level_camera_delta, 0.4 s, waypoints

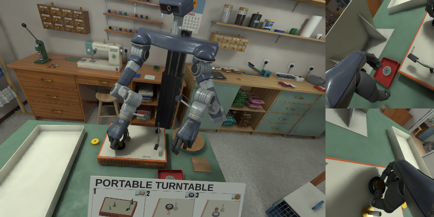R -129 572 482, -1 100 0, -47 0 -88, 14, tips 17 27 107, 17 67 108, 6 43 74, -10 40 64, -21 39 58. L 144 482 437, 0 100 0, 53 0 85, 60, tips 15 -9 124, 24 -84 125, 6 -85 125, -10 -40 66, -22 -39 60. Base. Camera 634, 8 56 82, 99 -14 0

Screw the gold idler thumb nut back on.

R500500498500400499499t500500500i501500500m500500500r500500503l500500501 L500500500500500500501t500500500i500500500m500500500r500500500l500500499 B500500500
